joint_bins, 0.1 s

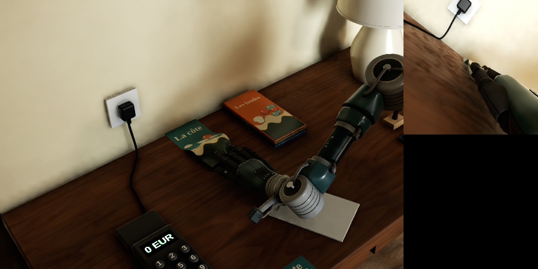R joints 86 34 -114 88 22 -90 119, 675 -245 871, 36 -37 -86, 59 -62 51, 20, tips 55 104 74, 27 144 97, 5 133 118, -18 144 97, -40 123 85. Torso joints 656. Camera 579 653 1758, 15 -77 -62, -99 -15 -6

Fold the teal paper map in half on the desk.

130 129 129 128 129 128 125 54 128 128 128 128 128 128 128 128 128 128 128 128 128 128 128 128
